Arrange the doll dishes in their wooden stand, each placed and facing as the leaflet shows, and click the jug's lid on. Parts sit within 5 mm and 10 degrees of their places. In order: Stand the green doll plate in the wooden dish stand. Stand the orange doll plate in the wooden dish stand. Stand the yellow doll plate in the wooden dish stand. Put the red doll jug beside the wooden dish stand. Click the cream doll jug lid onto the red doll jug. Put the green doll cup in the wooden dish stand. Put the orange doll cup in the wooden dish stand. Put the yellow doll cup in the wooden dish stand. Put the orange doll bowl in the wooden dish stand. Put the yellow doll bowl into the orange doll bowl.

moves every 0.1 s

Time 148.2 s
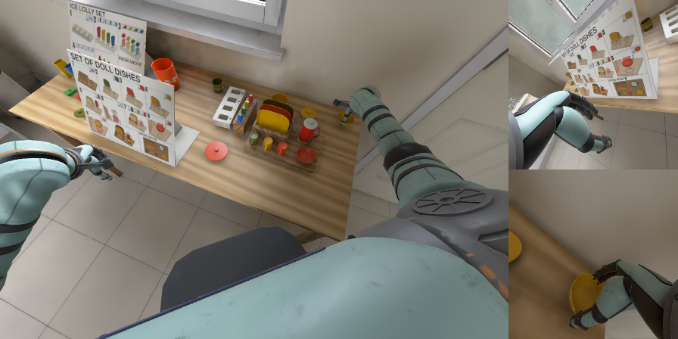C563 R608648393501600500554500584067t513500605i517579606m503579605e594589301 L406610305500600500550500414042t513488605i518433606m504433605e385593223

R495475487500499501500
R490479473499498502500
R484486460498497502500
R480492451498497503500
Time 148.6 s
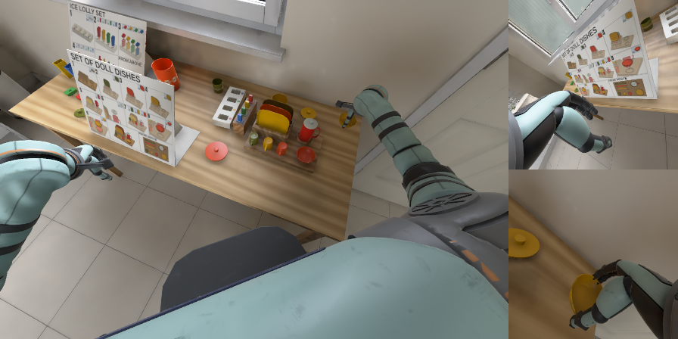C563 R602641380498600499551502586067t513500605i517579605m503579605e604591289 L406610305500600500550500414042t513488605i518433606m504433605e385593223

R477495446499496503500
R474495445499496502500
R471494447499497501500
R467493449499497500500
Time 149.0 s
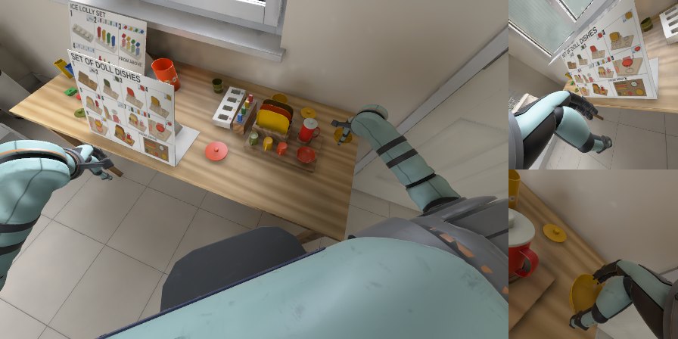C563 R590639357497600499546502589067t513500605i517579605m503579605e612595270 L406610305500600500550500414042t513488605i518433606m504433605e385593224

R464492452500496499500
R459492461501496499500
R453494471500496499500e487515495
R450497486499497499500e478518510
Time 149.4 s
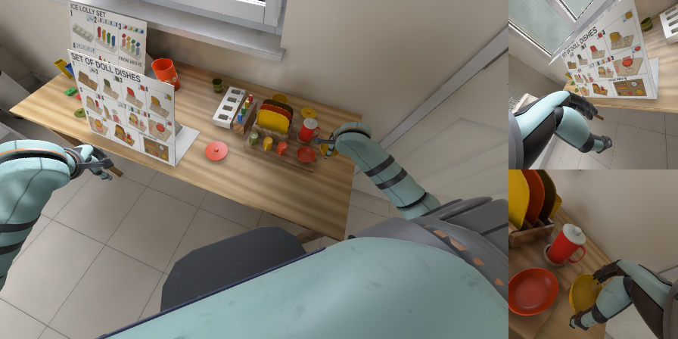C563 R575636343499600501542500591067t513500605i517579605m503579605e609600261 L406610306500600500551500414042t513488605i518433606m504433605e385593224

R451501499499497499500
R461504504
R473506504500498501500
R486504501
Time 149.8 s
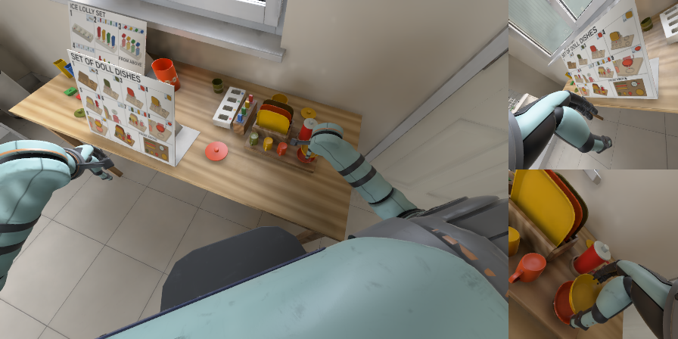C563 R558638344500600500539500592067t513500605i517579605m503579605e599607267 L406611305500600500550500414042t513488605i518433606m504433605e385593223

hold
R500499499500500500500
hold
hold
hold
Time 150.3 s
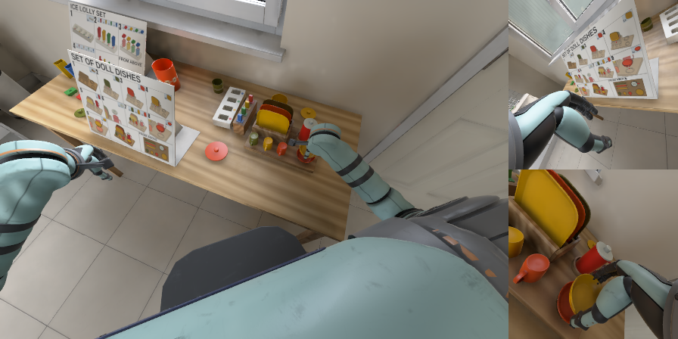C563 R556639344500600500538500592067t513500605i517579605m503579605e598608268 L406610305500600500550500414042t513488605i518433606m504433605e385593223

hold
Rt499507501i500497501m501497500
R501499500
hold
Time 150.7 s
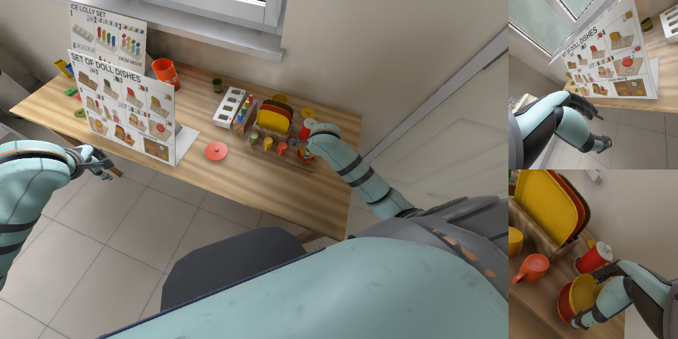C563 R557639344500600500538500592067t512500605i518579606m504579605e598608268 L406610305500600500550500414042t513488605i518433606m504433605e385593224

hold
hold
R500505499499501499500
R500512500499501498500
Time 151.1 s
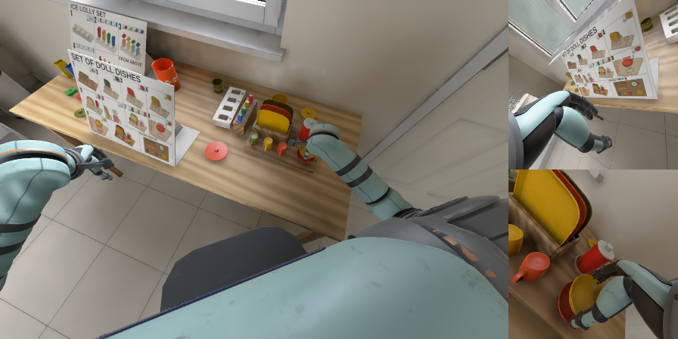C563 R557641344501600499539500592067t512500605i518579606m504579605e598608268 L406610305500600500550500414042t513488605i518433606m504433605e385593224

R500513500
R500512499
R500509499
R500507499
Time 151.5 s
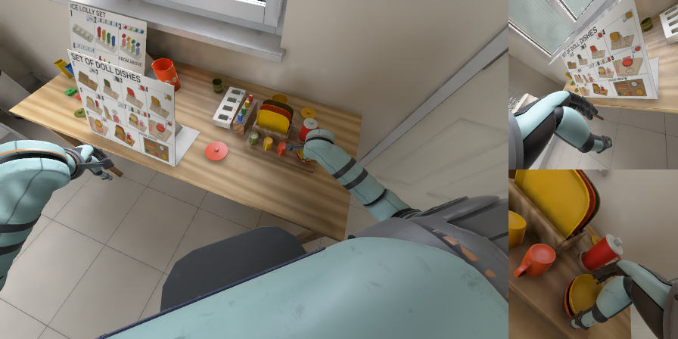C563 R557646344502600499539500592067t512500605i518579606m504579605e597608268 L406610305500600500550500414042t513488605i518433606m504433605e385593223

R500503499
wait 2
Rt501504500i500498500m500499500
Rt500499500i500499500m500499500
Ri500501500m500501500
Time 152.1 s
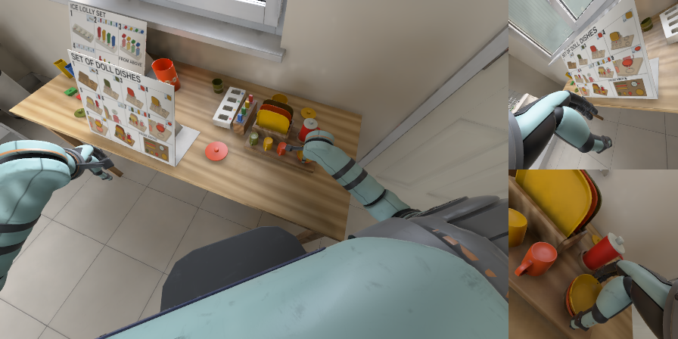C563 R557647344502600499539500592069t512498605i518580606m504579605e597608267 L406610305500600500550500414042t513488605i518433606m504433605e385593224

Rt500499500i500502500m500502500
Rt500499500i500503500m500503500
Rt500498500i500503500m500503500
Rm500503500
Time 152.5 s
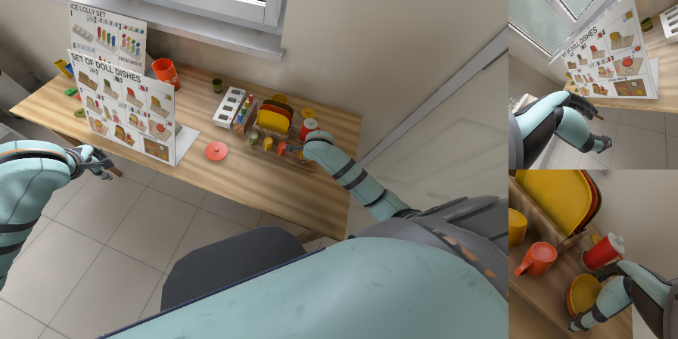C563 R557647344502600499539500592074t512497605i518583606m504582605e597608267 L406610305500600500550500414042t513488605i518433606m504433605e385593224

Rt500498500m500504500
Rt501498500i500501500
hold
R500494499i500501500e501499503
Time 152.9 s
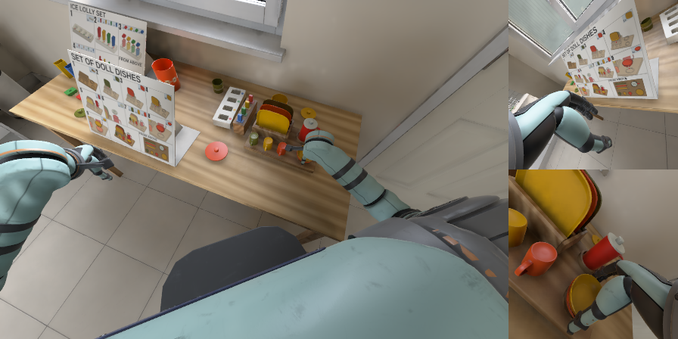C563 R557647344502600499539500592079t513494605i518585606m504586605e597608267 L406610305500600500550500414042t513488605i518433606m504433605e385593223

R500485499t500499500e501499504
R505478498e503497501
R513475494501499499500e510494495
R521472496502499499500e517489495
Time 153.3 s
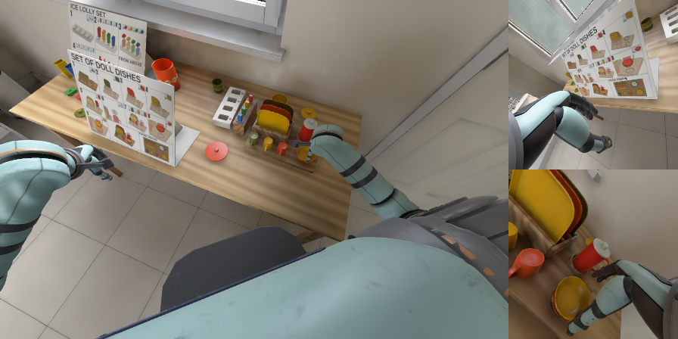C563 R559639343502600500539499592080t513493604i518585606m504586605e600607267 L406610305500600500550500414042t513488605i518433606m504433605e385593223

R529468504501499500500
R533464512500499501500
R532464516499500501500
R526470515499501500500
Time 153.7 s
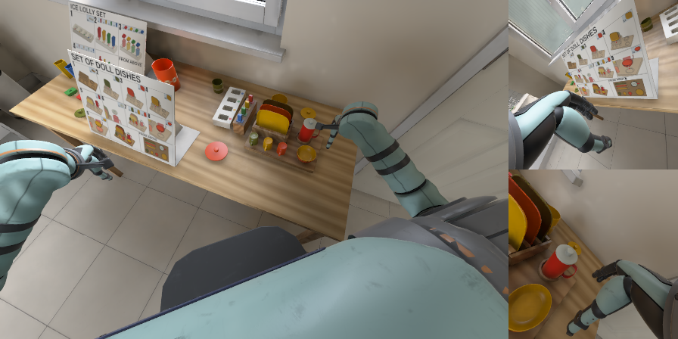C563 R574623349501600500538500593080t513493604i518585606m504586605e608599269 L406610306500600500550500414042t513488605i518433606m504433605e385593224

R518481512499502499500
R510491507
R505496503
hold
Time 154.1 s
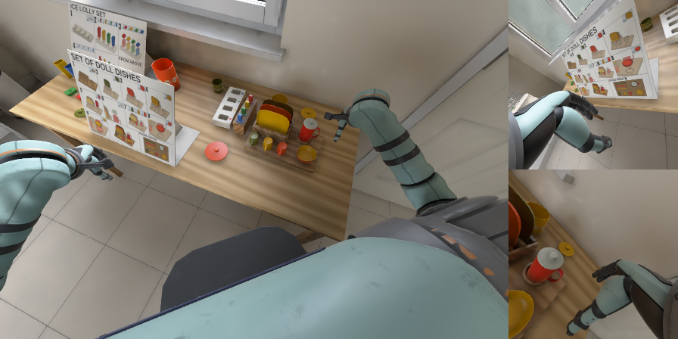C563 R578619352502600499539500592080t513493604i518585606m504586605e610597271 L406610305500600500550500414042t513488605i518433606m504433605e385593223

hold
hold
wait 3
R499498498
hold
